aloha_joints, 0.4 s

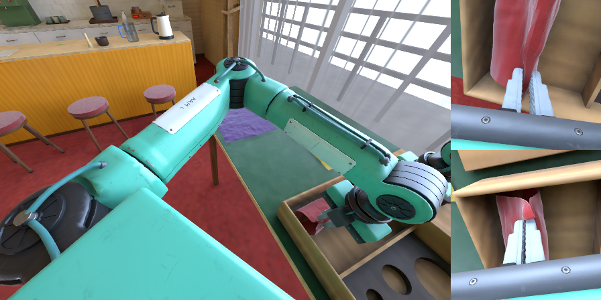R joints 89 49 -86 108 -91 83 -87, 579 -201 107, 11 14 -98, -54 -83 -18, 2. L joints 99 2 -95 111 93 -93 75, 399 -80 105, 10 15 -98, -54 -82 -18, 10. Torso joints 538. Base. Camera 123 43 530, 58 39 -72, 55 -83 0
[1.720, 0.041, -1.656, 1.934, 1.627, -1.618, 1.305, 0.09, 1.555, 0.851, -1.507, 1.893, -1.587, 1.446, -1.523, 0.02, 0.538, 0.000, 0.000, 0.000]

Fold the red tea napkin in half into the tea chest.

[1.707, -0.064, -1.704, 1.892, 1.597, -1.638, 1.366, 0.05, 1.497, 0.954, -1.503, 1.967, -1.630, 1.347, -1.553, 0.00, 0.538, 0.000, 0.000, 0.000]
